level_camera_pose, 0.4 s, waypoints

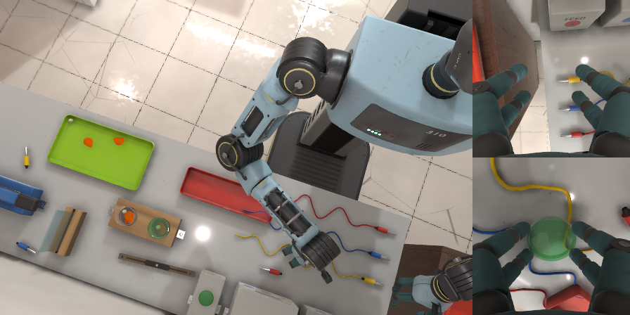R 202 1107 -37, 0 100 0, -87 0 -49, 45, tips 19 -30 131, 19 31 131, -19 30 130, -19 -30 130. L 438 990 -162, -15 93 -34, -92 0 40, 53, tips 18 35 131, 19 -34 131, -19 -34 131, -19 35 131. Base. Camera 1136, 1 98 20, 100 -1 0
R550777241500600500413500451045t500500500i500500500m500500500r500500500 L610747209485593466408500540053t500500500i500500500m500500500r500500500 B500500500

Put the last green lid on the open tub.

R527757245501598480403496478030t500504500i500493499m500493499r500507499 L610747209485593466408500540054i500499500r500501500
